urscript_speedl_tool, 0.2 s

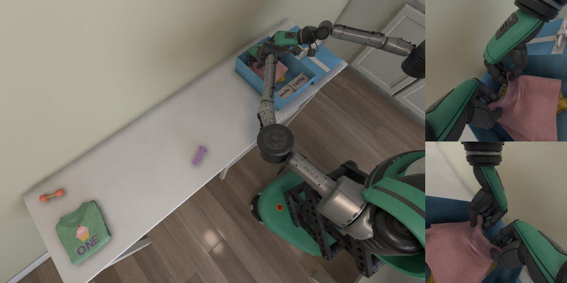R 266 689 666, -27 96 8, -92 -28 26, 0, tips 17 44 122, 21 58 125, 4 58 124, -12 54 122, -28 56 109. L 208 693 612, 1 100 3, 9 2 -100, 0, tips 16 -42 122, 22 -57 125, 4 -57 124, -13 -54 122, -27 -55 109. Base. Camera 759, 1 94 34, 100 -1 0

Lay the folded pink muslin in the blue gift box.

speedl(in_tool([-0.002, 0.008, -0.004, -0.11, -0.03, 0.10]), a=5) # right
rq_move(255) # right
set_thumb([-0.004, -0.014, 0.010]) # right
set_index([0.001, 0.006, 0.006]) # right
set_middle([0.000, 0.000, 0.000]) # right
set_ring([0.000, 0.000, 0.000]) # right
set_little([0.000, 0.000, 0.000]) # right
speedl(in_tool([-0.004, -0.006, -0.004, 0.19, -0.02, -0.03]), a=5) # left
rq_move(255) # left
set_thumb([-0.003, 0.054, 0.021]) # left
set_index([-0.002, -0.034, 0.012]) # left
set_middle([-0.001, -0.016, 0.007]) # left
set_ring([0.000, -0.023, 0.000]) # left
set_little([0.000, -0.017, 0.000]) # left
set_base([0.000, 0.000, 0.00])
